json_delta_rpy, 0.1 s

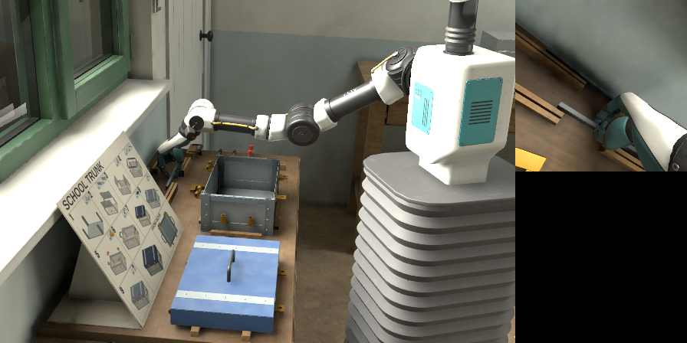R 605 -527 40, -7 2 -100, 94 -34 -7, 4, tips 15 35 124, 23 54 126, 6 55 125, -10 40 59, -21 40 54. Base. Camera 826 1182 765, -26 -89 -38, -96 26 4

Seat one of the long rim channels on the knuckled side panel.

{"arm": {"position": {"x": 0.0, "y": 0.1, "z": 2.1}, "grip": 0.00}}
